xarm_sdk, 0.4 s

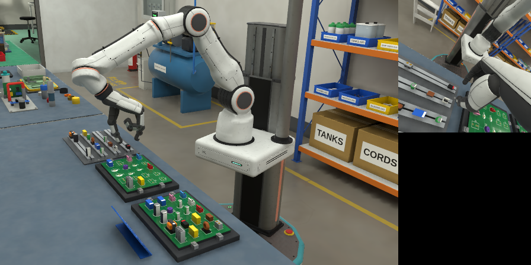R 459 -192 71, -2 2 -100, -92 38 3, 26, tips 21 33 176, 22 99 178, 9 62 105, -14 57 94, -31 55 85. Base. Camera 1356 882 605, -72 -60 -35, -64 76 3
arm.set_servo_cartesian([458.6, -192.1, 71.2, 178.5, 0.4, -112.6])
arm.set_gripper_position(161)
arm.move_thumb(20.7, 33.5, 176.2)
arm.move_index(21.9, 99.2, 177.7)
arm.move_middle(8.8, 62.0, 104.9)
arm.move_ring(-13.9, 56.8, 93.9)
arm.move_little(-30.6, 55.3, 84.6)
base.move(0.0, 0.0, 0.0)

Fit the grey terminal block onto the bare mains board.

arm.set_servo_cartesian([424.4, -281.6, 70.8, 178.6, -0.3, -112.1])
arm.set_gripper_position(160)
arm.move_thumb(20.9, 33.5, 176.2)
arm.move_index(21.7, 99.3, 177.7)
arm.move_middle(8.7, 61.9, 104.6)
arm.move_ring(-14.0, 56.9, 94.0)
arm.move_little(-30.4, 55.3, 84.8)
